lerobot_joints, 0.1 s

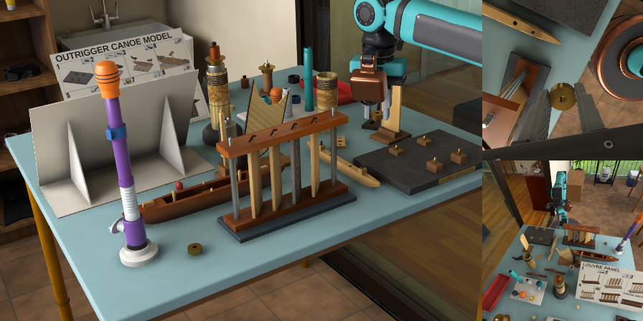R joints -29 -10 93 0 97 -117, 485 231 213, 0 0 -100, -56 -83 0, 29. Camera -693 697 724, 89 -12 -44, -17 -98 -7
{"j1.pos": -28.6, "j2.pos": -10.0, "j3.pos": 93.2, "j4.pos": 0.0, "j5.pos": 96.6, "j6.pos": -117.0, "grip.pos": 26}

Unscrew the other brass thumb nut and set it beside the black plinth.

{"j1.pos": -26.1, "j2.pos": -13.6, "j3.pos": 102.8, "j4.pos": 0.0, "j5.pos": 90.7, "j6.pos": -105.5, "grip.pos": 0}
